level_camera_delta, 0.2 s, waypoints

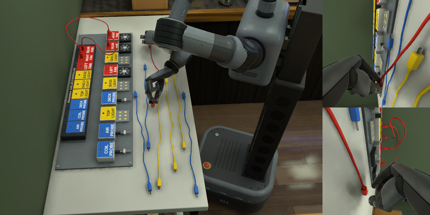R -54 1003 1367, -13 60 79, -98 -18 -3, 18, tips 17 29 124, 25 64 125, 6 64 124, -13 40 67. L -29 986 944, -6 61 -79, 98 18 6, 0, tips 14 -38 125, 24 -59 127, 6 -45 122, -14 -43 56. Base. Camera 1040, 0 74 67, 100 0 0

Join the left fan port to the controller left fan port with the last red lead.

R499510492500500500501t500500500i500500500m500500500r500500500 L500500500t506470488i498524491m500507496r500500500 B500500500
